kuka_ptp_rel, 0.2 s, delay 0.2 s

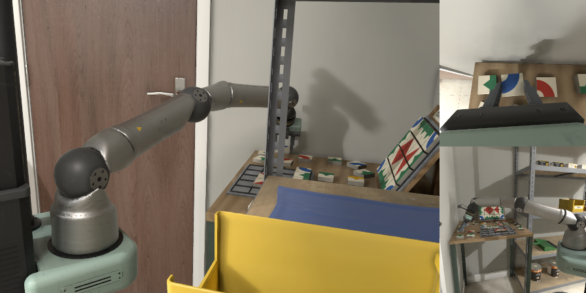R joints -21 69 -46 35 66 66 125, 831 189 42, 35 35 -87, 71 -71 0, 47. Torso joints 405. Base. Camera -231 -885 443, 56 78 -27, 82 -58 3

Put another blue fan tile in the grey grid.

PTP_REL {A1 -4.95, A2 -7.58, A3 0.00, A4 16.03, A5 -0.06, A6 -4.80, A7 -6.44}
GRIP(37.1)
